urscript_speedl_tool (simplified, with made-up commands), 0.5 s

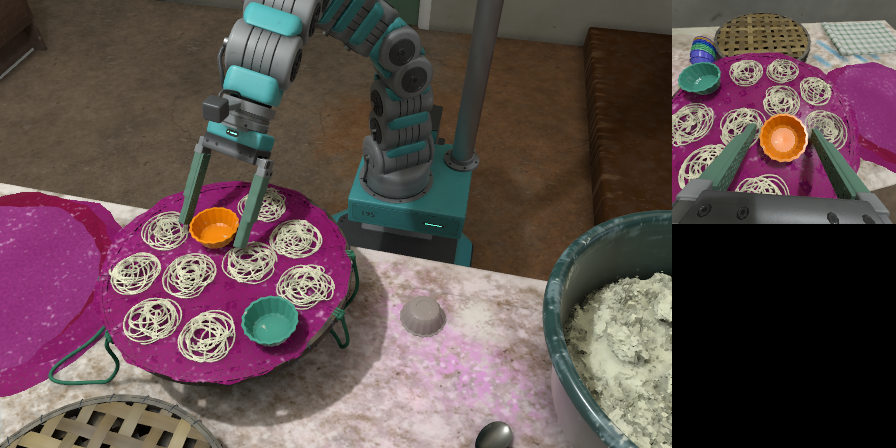R -175 565 519, -32 74 -58, -87 0 49, 80. Camera 703, -2 74 68, 100 2 0

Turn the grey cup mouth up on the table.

speedl(in_tool([0.020, -0.046, -0.065, 0.00, 0.05, 0.00]), a=5)
rq_move(0)
